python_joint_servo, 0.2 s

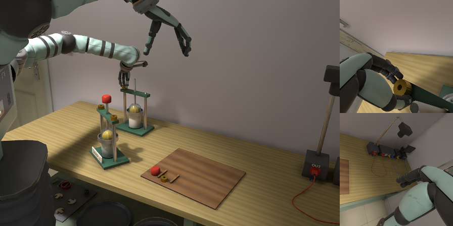R joints 128 56 -92 86 -109 92 -150, 509 -108 558, 0 0 -100, 100 0 0, 81, tips 13 -10 103, 18 89 104, 3 90 105. L joints 63 79 -75 63 101 -109 149, 440 639 227, 1 0 -100, 39 -92 1, 30, tips 12 -18 105, 20 -61 106, 5 -61 105. Torso joints 389. Base. Camera 368 -883 723, 18 90 -39, 98 -18 4
right.servo_j([2.238, 0.973, -1.606, 1.506, -1.904, 1.613, -2.623])
right.gripper.move(0.081)
right.move_thumb(0.013, -0.010, 0.103)
right.move_index(0.018, 0.089, 0.104)
right.move_middle(0.003, 0.090, 0.105)
left.servo_j([1.102, 1.380, -1.302, 1.103, 1.767, -1.910, 2.597])
left.gripper.move(0.030)
left.move_thumb(0.012, -0.018, 0.105)
left.move_index(0.020, -0.061, 0.106)
left.move_middle(0.005, -0.061, 0.105)
torso.move(0.389)
base.move(0.000, 0.000, 0.000)

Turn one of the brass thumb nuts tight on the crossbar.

right.servo_j([2.241, 0.975, -1.605, 1.511, -1.905, 1.616, -2.620])
left.servo_j([1.110, 1.362, -1.307, 1.073, 1.795, -1.949, 2.640])
left.move_thumb(0.012, -0.019, 0.105)
